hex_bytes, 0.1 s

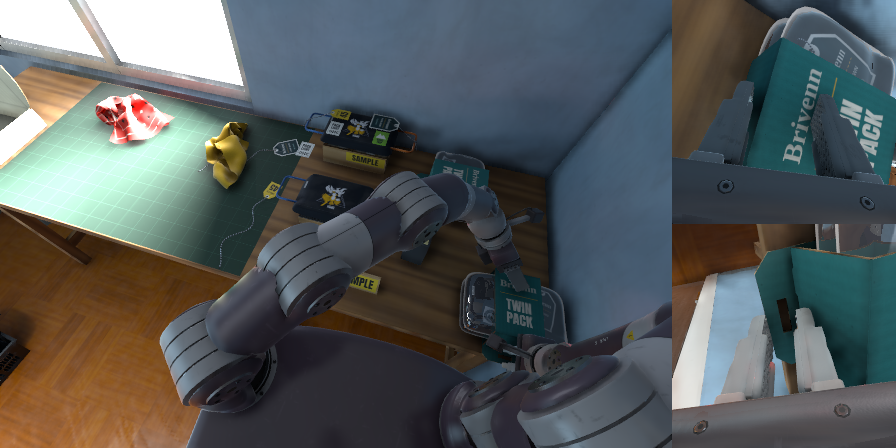R 375 747 135, 6 97 24, 25 -25 94, 21. L 411 692 303, 58 73 -37, -12 -37 -92, 46. Base. Camera 776, 0 84 54, 100 0 0

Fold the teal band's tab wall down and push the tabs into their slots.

7FF8197F8819807805C758027F97FD80080080081B800800800
